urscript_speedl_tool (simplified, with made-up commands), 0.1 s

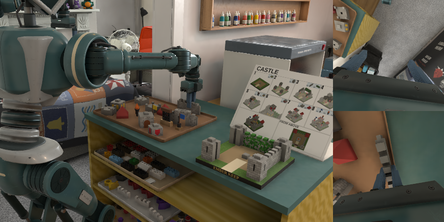R 126 478 1459, 0 100 1, 68 -1 73, 16. L -493 220 1604, 0 100 0, -93 0 38, 110. Base. Camera 1322, 1 33 94, 100 -2 0

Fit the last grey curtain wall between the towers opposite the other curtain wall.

right: speedl(in_tool([-0.001, 0.001, -0.036, 0.00, 0.00, 0.00]), a=5)
right: rq_move(234)
left: speedl(in_tool([0.000, 0.000, 0.000, 0.00, 0.00, 0.00]), a=5)
left: rq_move(0)
set_base([0.000, 0.000, 0.00])
